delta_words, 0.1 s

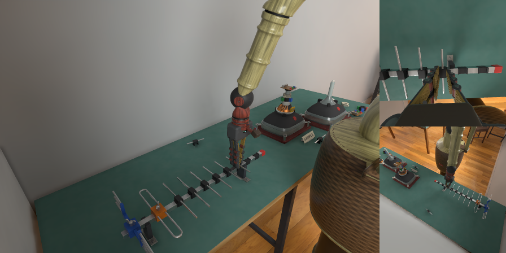R 169 570 761, -1 100 0, 80 1 60, 19. Base. Camera 1432, -2 47 88, 100 5 0

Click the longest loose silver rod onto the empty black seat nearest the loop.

R up 2 tipaway 0 open 15 B500500500
